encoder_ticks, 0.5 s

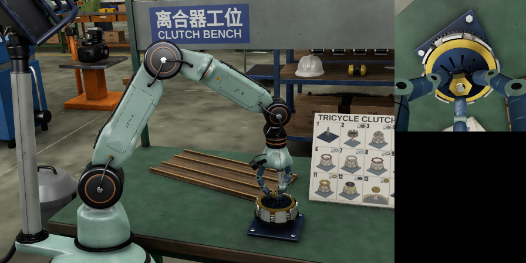R joints 62 22 100 12 55 -96, 219 -431 122, 0 1 -100, 89 46 0, 37, tips 0 -27 147, 23 14 147, -23 13 147. Torso joints 205. Base. Camera -990 -679 772, 87 35 -34, 35 -93 -7
2759,2293,3181,2179,2672,956,37,0,-27,147,23,14,147,-23,13,147,205,0,0,2048

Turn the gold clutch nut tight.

2756,2294,3179,2173,2675,271,26,0,-22,147,18,11,147,-19,10,147,205,0,0,2048
